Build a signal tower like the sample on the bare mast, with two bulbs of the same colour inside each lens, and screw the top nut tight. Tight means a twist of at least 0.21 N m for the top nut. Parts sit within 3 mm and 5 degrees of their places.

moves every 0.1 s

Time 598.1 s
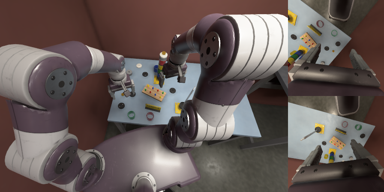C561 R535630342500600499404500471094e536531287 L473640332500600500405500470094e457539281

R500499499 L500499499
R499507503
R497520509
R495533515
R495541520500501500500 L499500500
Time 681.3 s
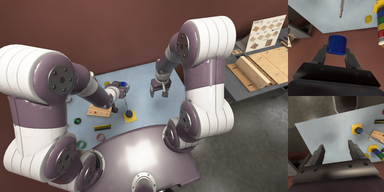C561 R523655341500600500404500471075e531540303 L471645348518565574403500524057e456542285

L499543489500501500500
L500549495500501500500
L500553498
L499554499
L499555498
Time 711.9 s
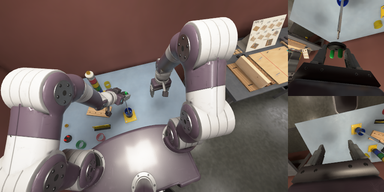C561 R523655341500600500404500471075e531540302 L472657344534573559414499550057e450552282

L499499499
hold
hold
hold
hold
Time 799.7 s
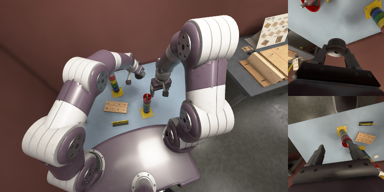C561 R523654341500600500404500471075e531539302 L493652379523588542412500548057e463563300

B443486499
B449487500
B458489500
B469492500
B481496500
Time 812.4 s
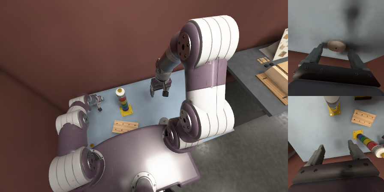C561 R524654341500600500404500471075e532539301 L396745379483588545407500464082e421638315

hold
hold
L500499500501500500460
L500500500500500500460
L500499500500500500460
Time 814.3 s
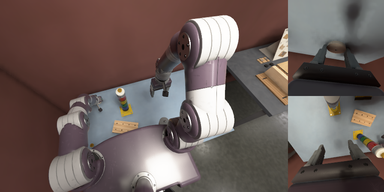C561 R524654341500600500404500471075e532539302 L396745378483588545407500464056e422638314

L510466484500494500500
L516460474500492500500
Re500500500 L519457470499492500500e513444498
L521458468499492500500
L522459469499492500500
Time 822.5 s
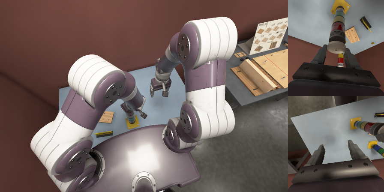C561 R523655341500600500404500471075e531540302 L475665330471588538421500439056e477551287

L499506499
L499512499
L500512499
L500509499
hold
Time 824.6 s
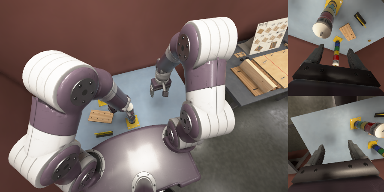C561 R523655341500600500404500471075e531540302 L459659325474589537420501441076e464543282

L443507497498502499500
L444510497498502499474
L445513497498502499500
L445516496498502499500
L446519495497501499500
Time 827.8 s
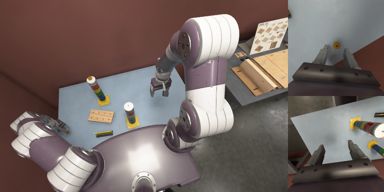C561 R524654341500600500404500471075e532539302 L348737308500600500448500415050e383623287

L503498500
hold
hold
hold
L501508498
L501517498
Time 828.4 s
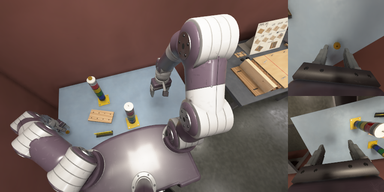C561 R524654341500600500404500471075e532539302 L348738308500600500448500415050e383624287

L501520497
L500517498
L501513499
L502509499
L501504499
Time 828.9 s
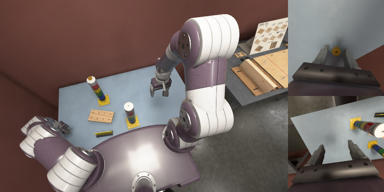C561 R524654341500600500404500471075e532539302 L348746307501600500448500415050e385634286

hold
hold
L501499500501500500460
L501499500501500500460
L501499499500500501460
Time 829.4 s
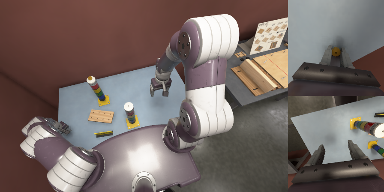C561 R524654341500600500404500471075e532539302 L348747307501600501448501415027e385635285

L501499499500500501490
L501499500500500500490
L501499500500500500490
L501499500500500500500
hold
hold
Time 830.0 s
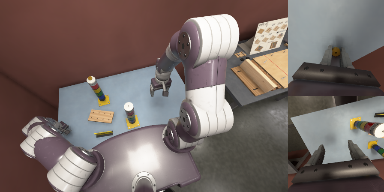C561 R524654341500600500404500471075e532539302 L348747307500600500448500415027e385635286

hold
hold
L503488500500502500500
L508476501500505500500
L518466505500509500500
L530461507500511500500
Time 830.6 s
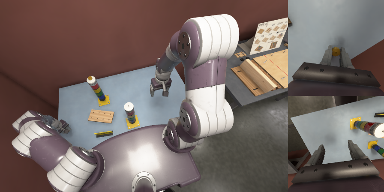C561 R524654341500600500404500471075e532539302 L353737308499600501440500420027e385623288

L538459509500512500500
L542460510499512499500
L544462510499512499500
L544462510500512499500
L545463510500512499500
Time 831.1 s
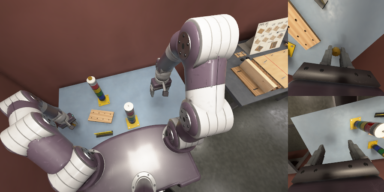C561 R524654341500600500404500471075e532539302 L375717314499600501424500435027e394597296

L545464509499512498500
L546464509499512499500
L546464509500512499500
L547465509500512499500
L546465509500512499500
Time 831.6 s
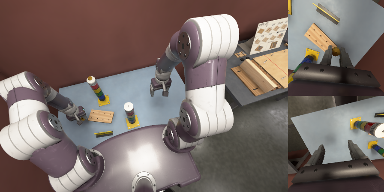C561 R524654341500600500404500471075e532539302 L399699319499600500412499452027e410577300

L546466509500512499500
L547466508500513499500
L547466508500513499500
L547466508500513499500
L547466507499514499500
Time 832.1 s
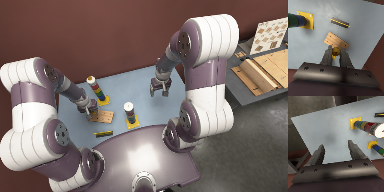C561 R523654341500600500404500471075e531539302 L423681323499600501403499474027e430561298

L548466506499515499500
L548467506500515499500
L549468505500515498500
L549469505500516498500
L550471504499517499500
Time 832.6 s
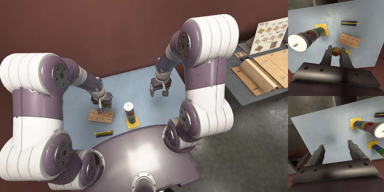C561 R523654341500600500404500471075e531539302 L448665327499600501400499502027e446549290

L552474503499518499500
L552477503500518499500
L550483502500517499500
L545489502500515499500
L533496501500511498500
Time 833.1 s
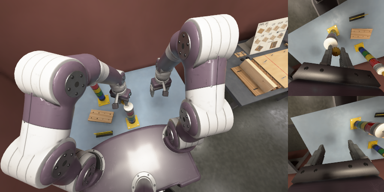C561 R523654341500600500404500471075e531539302 L473656328499600500405499531027e459546286

L521499500500506498500
L510500500500503499500
hold
hold
hold
hold
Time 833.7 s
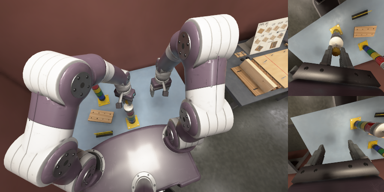C561 R523654341500600500404500471075e531539302 L476657329500600500406500535027e461547286

hold
hold
L498499498
hold
hold
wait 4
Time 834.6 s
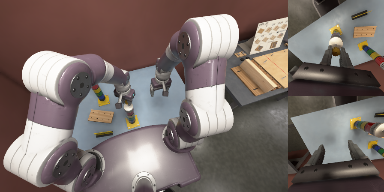C561 R523654341500600500404500471075e531539302 L476657328500600500406500535027e461546286

L500508499
L500516499
L499516499
L499513499
L499511498
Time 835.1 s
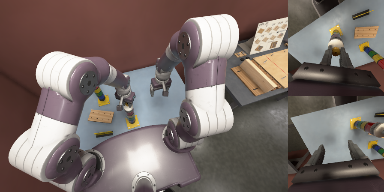C561 R523654341500600500404500471075e531539302 L476664328500600500406500535027e462550290

L500508499
L500504499
hold
hold
hold
L500502499
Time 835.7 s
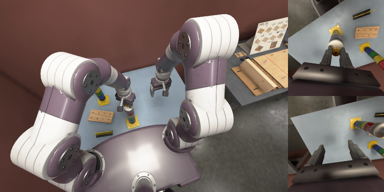C561 R523654341500600500404500471075e531539302 L476666328500600500406500535027e463551291

L500504499
hold
hold
hold
L500502500500523500500
L500502500500546500500
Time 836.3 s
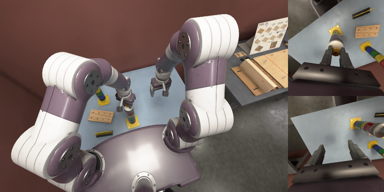C561 R523654341500600500404500471075e531539302 L476667328500600500411500546027e463552292

L500502500500556500500
L500502499500556500500
L501502499500556500500
L501502499500557500500
L501501499500557499500
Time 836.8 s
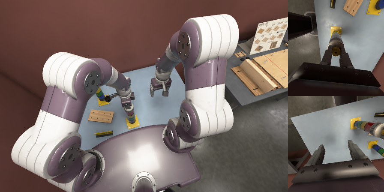C561 R523654341500600500404500471075e531539302 L476667329500600500493500600027e464552292

L501501498500558499500
L501501498500557500500
L501501498500557500500
L501501498500557500500
L501501497500557500500
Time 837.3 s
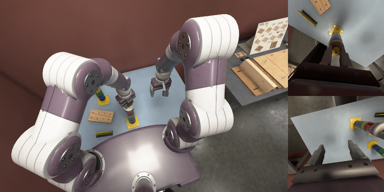C561 R523654341500600500404500471075e531539302 L476667329500600500582500557027e463552292

L500501497500557499500
L500501497500553500500
L500501497500533500500
L500501497500513500500
hold
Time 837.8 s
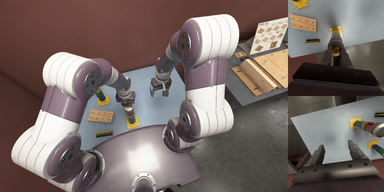C561 R523654341500600500404500471075e531539302 L476667329500600501599500489027e463552291

hold
L499501497500500500510
hold
hold
hold
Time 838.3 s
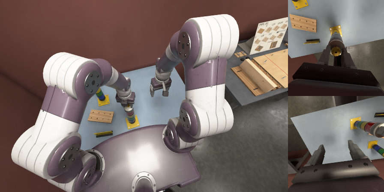C561 R523654341500600500404500471075e531539302 L476667328500600501599500489037e463552292

hold
hold
L500499498500497500500
L500499498500477500500
L500499499500456500500
L500499499500446499500
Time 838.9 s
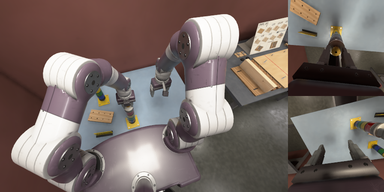C561 R523654341500600500404500471075e531539302 L476667328500600500595500531037e463552292

L500499499500445500500
L500500498500444500500
L500500499500444500500
L499499499500444500500
L499499499500444500500
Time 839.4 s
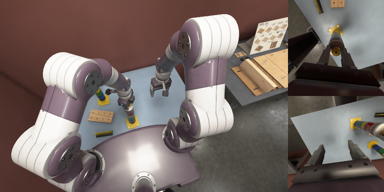C561 R523654341500600500404500471075e531539302 L476667328500600500523500597037e463552292

L500499498500444500500
L500499498500443500500
L500499499500444500500
L500500499500444500500
L499500499500444500500
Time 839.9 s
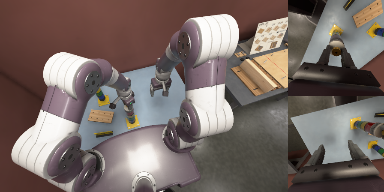C561 R523654341500600500404500471075e531539302 L476667328500600500427499569037e463552292

L499499499500444500500
L500499499500444499500
L500499499500444499500
L499499498500444500500
L499499498500444500500
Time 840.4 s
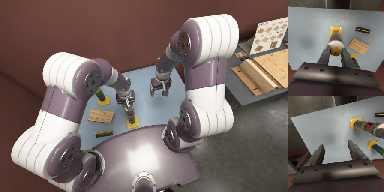C561 R523654341500600500404500471075e531539302 L476667328500600500404500473037e463552292

L500500499500444500500
L500500499500444500500
L500499499500444500500
L500499499500444500500
L500499499500444500500
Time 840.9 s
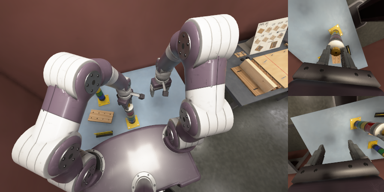C561 R523654341500600500404500471075e531539302 L476667328500600500473500404037e463552292

L500499499500444500500
L499499499501444500500
L499499498501444500500
L500499498500444500500
L500500499500448500500
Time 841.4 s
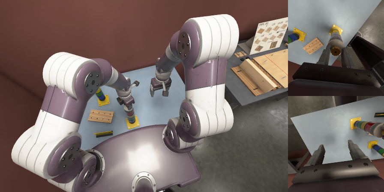C561 R523654341500600500404500471075e531539302 L476667328500600500569500428037e463552292

L500500499500467500500
L500499499500488500500
hold
L499499499500500500463
hold
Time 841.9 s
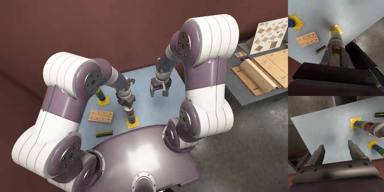C561 R523654341500600500404500471075e531539302 L476667328500600500582500443027e463552292

hold
hold
L500500498500504500500
L500500498501523500500
L500500498501544500500
L500500498500555500500
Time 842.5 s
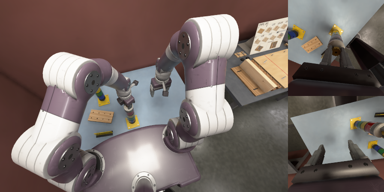C561 R523654341500600500404500471075e531539302 L476667328500600500559500419027e463552292

L500499498500556500500
L500499498500556500500
L500499498500556500500
L500499498500556500500
L500499498500556500500
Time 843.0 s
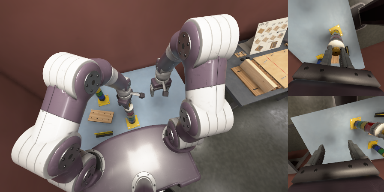C561 R523654341500600500404500471075e531539302 L476667328500600500461500408027e463552291

L500499498500556500500
L500499498500556500500
L500499498500556500500
L500499498500556500500
L500499498500556500500
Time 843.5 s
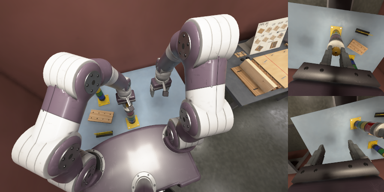C561 R523654341500600500404500471075e531539302 L476667328500600500401500487027e463552291

L500499498500556500500
L500499498500557500500
L500499498500556500500
L500499498500556500500
L500499498500556500500
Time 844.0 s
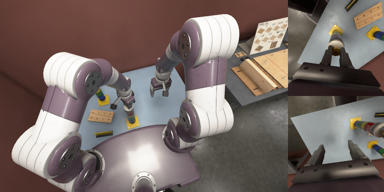C561 R523654341500600500404500471075e531539302 L476667328500600500438500578027e463552292

L500499498500557500500
L500499498500556500500
L500499498500556500500
L500499498500556500500
L500499498500556500500
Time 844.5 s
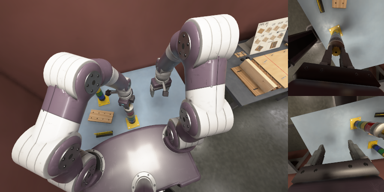C561 R523654341500600500404500471075e531539302 L476667328500600500536500593027e464552291

L500499498500556500500
L500499498500557500500
L500499498500557500500
L500499498500556500500
L500499498500552500500
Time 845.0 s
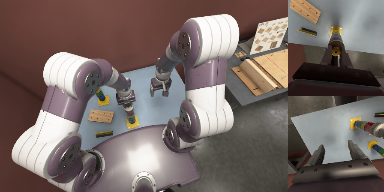C561 R523654341500600500404500471075e531539302 L476667328500600501599500517027e464552291

L500499498500533500500
L500499498500512500500
hold
hold
L500499498500500500510
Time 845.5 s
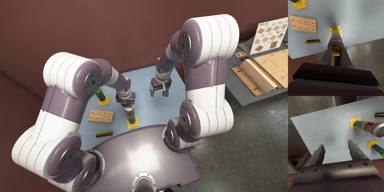C561 R523654341500600500404500471075e531539302 L476667328500600501599500487027e463552291

hold
hold
hold
L499499500500496500500
L499499500500477500500
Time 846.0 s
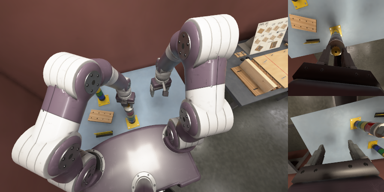C561 R523654341500600500404500471075e531539302 L476667328500600500600500493037e463552292

L500499499500456500500
L500499498500445500500
L500499498500443500500
L499499499500444500500
L499499499500444500500
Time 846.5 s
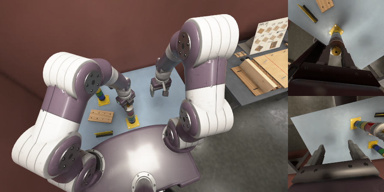C561 R523654341500600500404500471075e531539302 L476667328500600500561500580037e463552292

L500499499500444500500
L500500499500444500500
L500500499500443500500
L500499499500443500500
L500499498500444500500
